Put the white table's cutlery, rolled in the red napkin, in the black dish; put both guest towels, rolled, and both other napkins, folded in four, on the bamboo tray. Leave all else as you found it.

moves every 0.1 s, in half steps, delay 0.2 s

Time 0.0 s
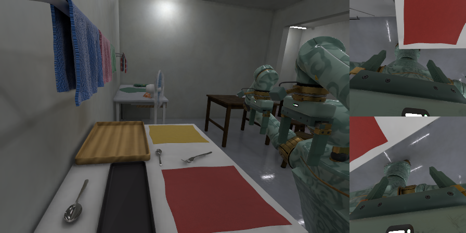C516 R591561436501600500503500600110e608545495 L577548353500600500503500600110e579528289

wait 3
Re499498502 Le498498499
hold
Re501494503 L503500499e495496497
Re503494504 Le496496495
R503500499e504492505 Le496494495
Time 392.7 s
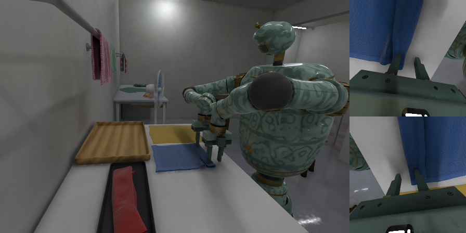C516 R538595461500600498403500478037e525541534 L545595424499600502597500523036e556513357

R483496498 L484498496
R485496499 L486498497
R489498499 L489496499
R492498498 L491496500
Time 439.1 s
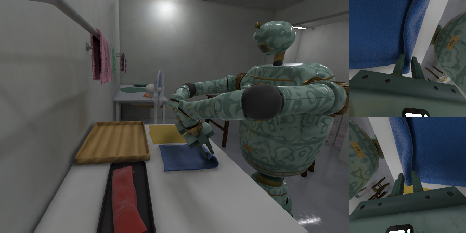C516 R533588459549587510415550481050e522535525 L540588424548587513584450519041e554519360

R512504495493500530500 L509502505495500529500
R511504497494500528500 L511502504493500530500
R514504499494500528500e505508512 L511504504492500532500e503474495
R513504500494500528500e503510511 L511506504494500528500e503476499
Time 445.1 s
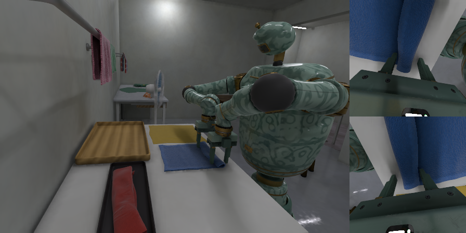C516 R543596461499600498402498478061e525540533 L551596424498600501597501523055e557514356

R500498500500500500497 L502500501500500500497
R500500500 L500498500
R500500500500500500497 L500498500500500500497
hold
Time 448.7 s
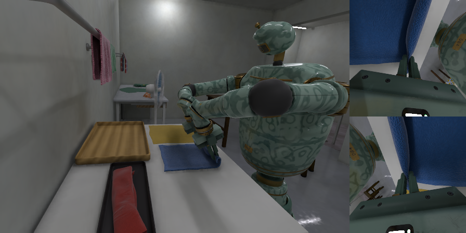C516 R538590460547588509414547480008e523537527 L546590423546588512586453520006e556518357

R489512499501500494500 L489512499
R491512500499500506500 L492510498499500506500
R496510500497500519500 L496510498497500519500
R498506499495500527500 L498508499495500527500
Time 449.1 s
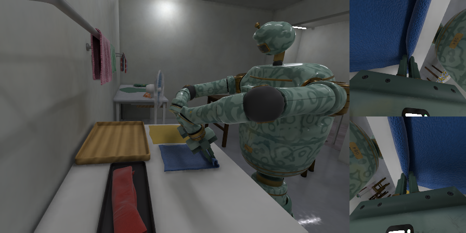C516 R535593459552585510417552481008e523538525 L543593422551585513583448519006e555521359

R498504499496500525500 L498504499494500524500
R500502500497500519500 L498502499495500518500
R500500500497500510500 L500502500499500511500
hold
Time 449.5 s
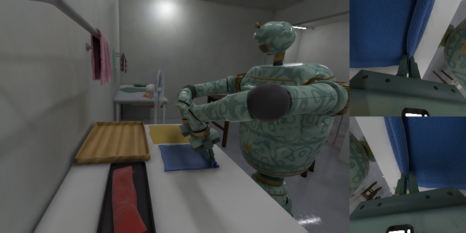C516 R535594459536593507409537479008e523538528 L542594422536593510590463521006e556519357

hold
hold
R500500500500500500517 L500498500500500500519
hold
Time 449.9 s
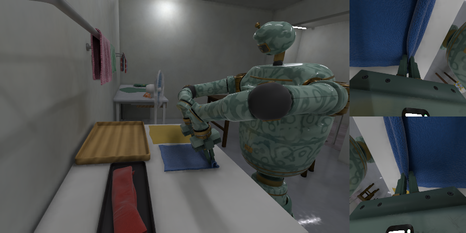C516 R535594459535593506409536479008e523538528 L542594422534593510591464521006e556519356

hold
L502500501
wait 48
R496500498499500506500 L496498500499500506500
R490500497498500512500 L488498498497500514500
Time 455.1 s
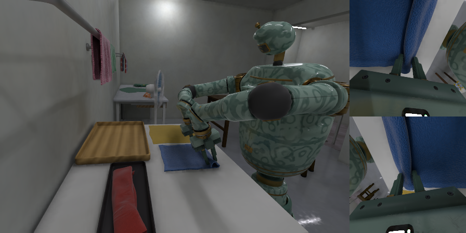C516 R535594459535593506409536479025e523538528 L542594422534593510591464521025e556519356

R483498498496500520500 L482498495496500520500
R477496496494500524500 L478498495494500524500
R475496496494500524500 L476498494494500524500
R475498496496500520500 L476498494496500520500
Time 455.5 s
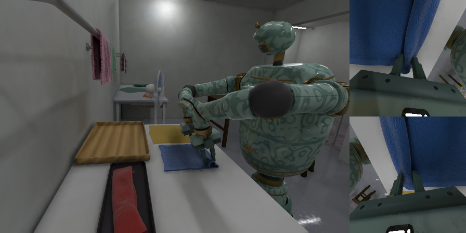C516 R532594459525597504406525478025e523538529 L539594421523597507595475522025e557516356

R476498494498500517500 L476498494496500516500
R476498494497500514500 L476496494497500514500
R480498496497500510500 L478496495
R481498497 L481498497500500504500
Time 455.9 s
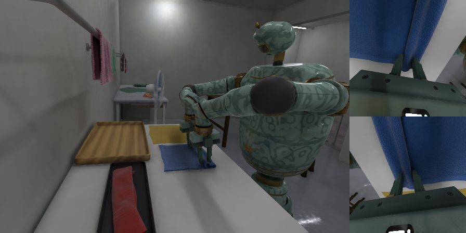C516 R526594457511599501403510478025e523538530 L534594420510599504597490522025e557515355

R484498496 L486500497
R489498499 L490498497
R496498500 L494498499
hold
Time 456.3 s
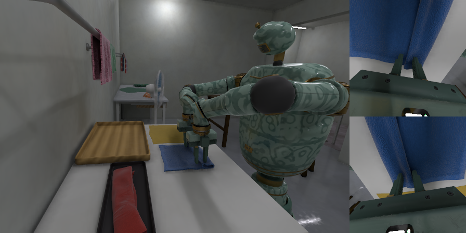C516 R522594456508600500403507478025e523538529 L530593419506600503597493522025e557515355

hold
hold
R498500499 L498498499
R494500499 L494498499
R488498498 L489500499
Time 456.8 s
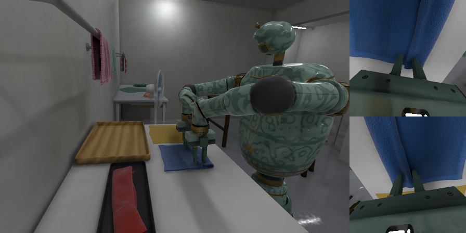C516 R522594456508600500403507478025e523538529 L529593419506600503597493522025e557515356

R486498497 L488500498
R484498496 L484498496
R484498496 L486498497
R488498498 L489498496
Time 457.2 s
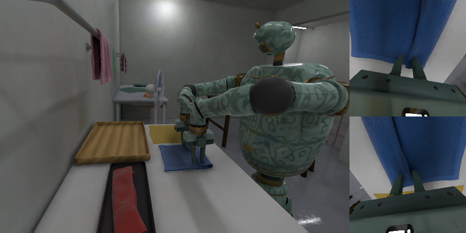C516 R519594456508600500403508478025e523537528 L527593418506600503597493522025e556515356

R492500498 L492500498
R496500500 L496500500
hold
R500498500
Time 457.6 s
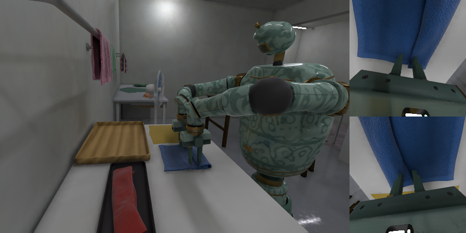C516 R516594455508600500403507477025e523537527 L524593418506600503597493522025e556516357

hold
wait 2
R502490501501500503500
R502480501
R502476501499500502500
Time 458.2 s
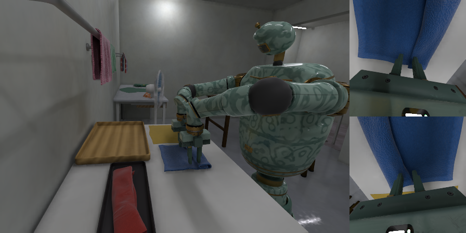C516 R516594455508600500403507478025e523537527 L524593418506600503597493522025e556516357

R503478499499500502500
R503486499
hold
hold
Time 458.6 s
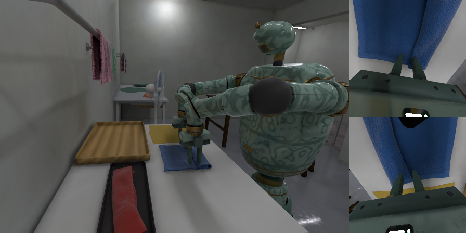C516 R516589455506600499403505478025e522534528 L524593418506600503597493522025e556516357

R505498503499500502540
R511496504499500502540
R519496503501500503540
R523498504500500504540e503506506
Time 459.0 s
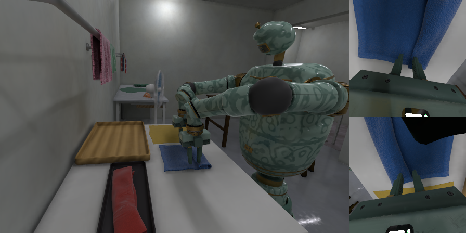C516 R517589455505600499403505478025e522534528 L524593418506600503597493522025e556516357

R522502505500500504540
R518508505498500504540
R514514503498500504536
R511520501
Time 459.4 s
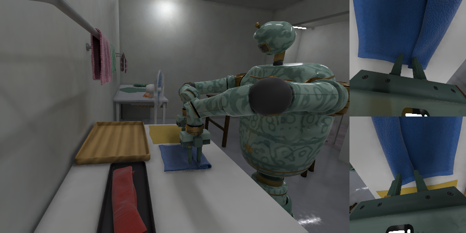C516 R522589456502600499403502477062e523535530 L524593418506600503597493522025e556516357

R506524501
R504524500
R504520500
R502514501
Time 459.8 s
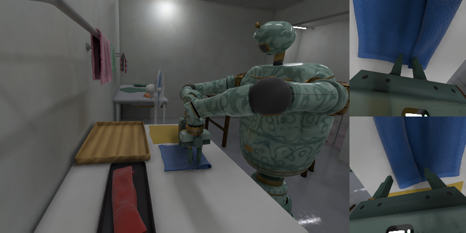C516 R523593457501600498403500478084e524538530 L524593418506600503597493522025e556516357

R500506500
R500502500
hold
hold
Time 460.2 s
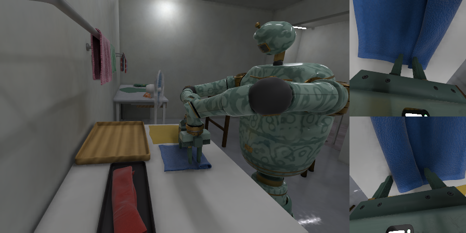C516 R523596457501600498403501477084e524540530 L524593418506600503597493522025e556516357

R504498502500500500497
hold
R506500501499500502497
R509500500
R511500501500500500497
